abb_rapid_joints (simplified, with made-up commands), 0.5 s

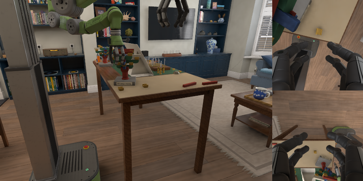R joints 28 37 66 11 118 150 -94, 568 -460 1200, 0 0 -100, -100 -6 0, 43, tips 18 -30 147, 18 29 147, -18 29 147, -18 -29 147. L joints -46 -6 68 44 130 135 -80, 397 -128 1006, 0 1 -100, 24 -97 -1, 42, tips 18 29 147, 18 -29 147, -18 -29 147, -18 28 146. Torso joints 838. Base. Camera 213 -1091 1158, 28 90 -33, 95 -30 -1
T_ROB_R: MoveAbsJ [28.3,37.0,66.1,10.8,118.1,150.1,-93.6], v10, fine, tool0;
T_ROB_R: g_MoveTo 43.1;
T_ROB_R: Set_thumb [18.4,-29.6,146.6];
T_ROB_R: Set_index [18.4,29.4,146.9];
T_ROB_R: Set_middle [-18.4,29.0,146.7];
T_ROB_R: Set_ring [-18.4,-29.4,146.8];
T_ROB_L: MoveAbsJ [-45.9,-5.5,67.8,43.5,129.7,134.8,-80.2], v10, fine, tool0;
T_ROB_L: g_MoveTo 41.5;
T_ROB_L: Set_thumb [18.4,28.8,146.8];
T_ROB_L: Set_index [18.4,-28.8,146.6];
T_ROB_L: Set_middle [-18.4,-28.6,146.6];
T_ROB_L: Set_ring [-18.4,28.1,146.3];
Set_torso [838.1];
Set_base [0.0,0.0,0.0];

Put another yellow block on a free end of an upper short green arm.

T_ROB_R: g_MoveTo 43.0;
T_ROB_R: Set_thumb [18.4,-29.3,146.6];
T_ROB_R: Set_index [18.4,29.2,146.9];
T_ROB_R: Set_middle [-18.4,28.8,146.6];
T_ROB_R: Set_ring [-18.4,-28.9,147.1];
T_ROB_L: MoveAbsJ [-46.4,-0.8,48.8,44.7,142.6,113.2,-74.3], v300, fine, tool0;
T_ROB_L: g_MoveTo 41.3;
T_ROB_L: Set_thumb [18.4,28.7,146.9];
T_ROB_L: Set_index [18.4,-28.6,146.6];
T_ROB_L: Set_middle [-18.4,-28.4,146.6];
T_ROB_L: Set_ring [-18.4,27.9,146.3];
Set_base [0.0,0.1,0.0];
